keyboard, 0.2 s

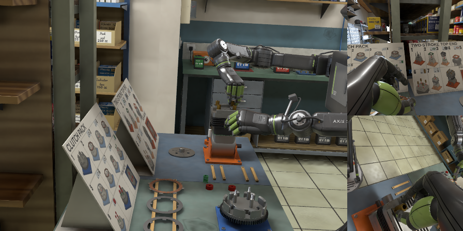R 255 389 1622, -1 100 0, 57 0 -82, 6, tips 15 32 125, 16 62 125, 7 44 74, -10 40 66, -21 39 59. L 208 396 1283, -46 63 63, 86 48 14, 15, tips 15 -26 124, 15 -68 125, 6 -43 74, -10 -40 66, -21 -39 60. Base. Camera 611, 1 27 96, 100 -5 0

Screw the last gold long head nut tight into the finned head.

R> q4 x1 thumb 0 -3 0 index 0 -4 1
